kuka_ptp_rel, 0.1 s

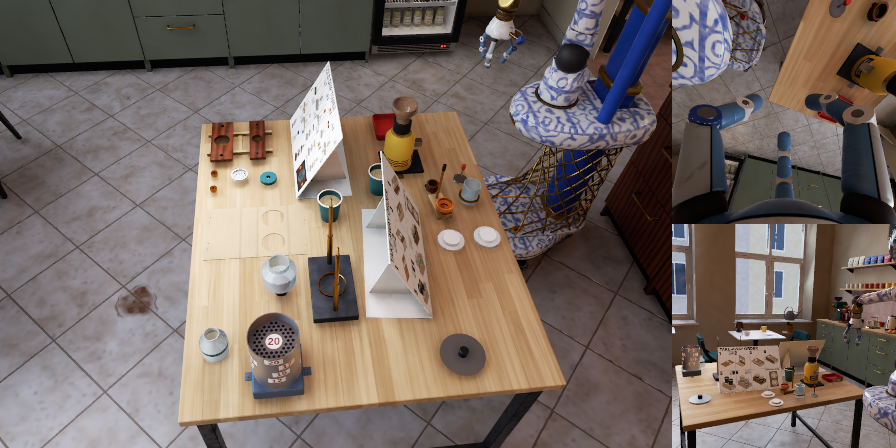R joints -54 -7 -40 109 -5 76 22, 387 63 1117, 1 0 -100, 99 -11 1, 56, tips 0 -36 147, 31 18 146, -31 18 146. Torso joints 510. Base. Camera 1107 1568 2106, -9 -64 -76, -99 11 2

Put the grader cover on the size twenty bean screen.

PTP_REL {A1 0.07, A2 -0.15, A3 -0.07, A4 0.07, A5 -0.04, A6 0.00, A7 -0.12}
GRIP(56.1)
SET_base({forward 0.9, left 18.1, turn_left -0.01})
